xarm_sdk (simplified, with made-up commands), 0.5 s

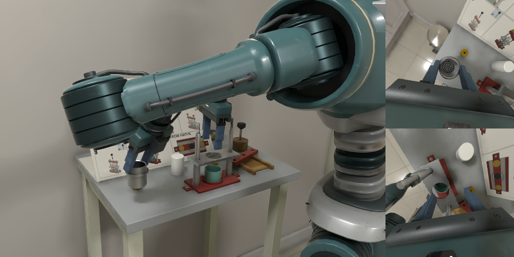R 382 -31 124, 5 0 -100, 88 -48 4, 68. L 437 214 116, 44 0 -90, -1 -100 0, 47. Base. Camera -137 752 473, 57 -76 -32, -79 -61 3
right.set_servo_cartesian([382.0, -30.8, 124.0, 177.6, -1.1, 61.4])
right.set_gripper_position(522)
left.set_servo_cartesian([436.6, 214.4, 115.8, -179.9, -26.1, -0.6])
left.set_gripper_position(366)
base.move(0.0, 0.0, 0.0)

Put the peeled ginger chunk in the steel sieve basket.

right.set_servo_cartesian([443.7, -131.4, 135.7, 174.3, -4.9, 39.6])
left.set_servo_cartesian([422.5, 170.1, 227.8, -180.0, -26.1, -6.0])
left.set_gripper_position(290)
